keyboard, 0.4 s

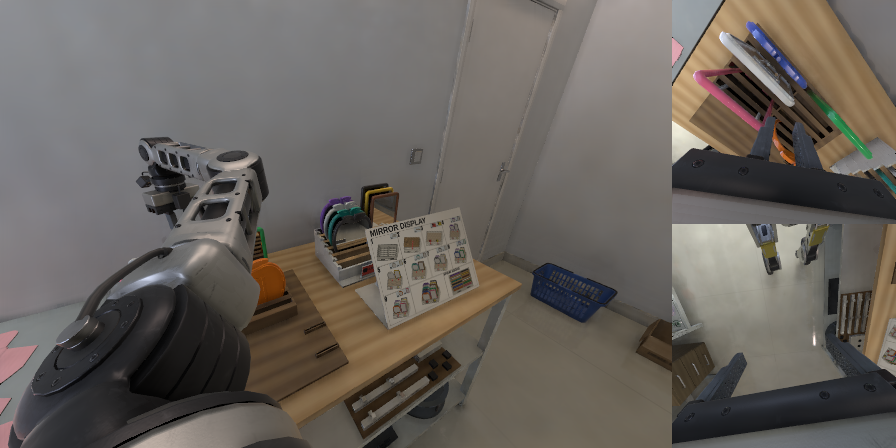R 295 158 -20, 0 100 0, -57 0 82, 110. L -407 275 540, 0 100 0, 49 0 87, 26. Base. Head 55 25. Camera 563, 0 42 91, 100 0 0

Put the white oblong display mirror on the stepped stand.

L> a40 s16 q32
